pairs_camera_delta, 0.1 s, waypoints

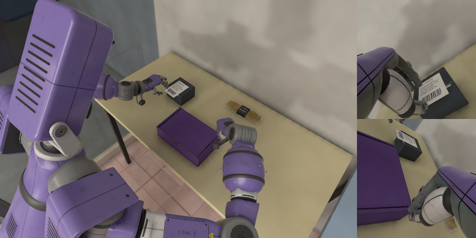R 177 75 902, 7 54 84, -19 -82 54, 1, tips 14 42 125, 21 52 126, 4 64 126, -12 51 122. L -77 -149 1115, 40 25 88, -60 80 5, 26, tips 15 -26 124, 21 -67 125, 4 -68 126, -13 -68 121. Base. Camera 893, -2 -63 -77

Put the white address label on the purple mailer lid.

R: position x=+0 y=+0 z=+0 rotation rx=+0.0 ry=+0.6 rz=+0.4 grip=-1 thumb thumb_x=+0 thumb_y=+1 thumb_z=+0 index index_x=+0 index_y=-2 index_z=-1 middle middle_x=+0 middle_y=-8 middle_z=+0 ring ring_x=+0 ring_y=+0 ring_z=+0 | L: position x=+15 y=+15 z=+36 rotation rx=+6.6 ry=+4.9 rz=-4.3 grip=+1 thumb thumb_x=+0 thumb_y=+1 thumb_z=+0 index index_x=+0 index_y=+0 index_z=+0 middle middle_x=+0 middle_y=+1 middle_z=+0 ring ring_x=+0 ring_y=+1 ring_z=+0 | base forward=-1 left=+0 turn_left=+0.0
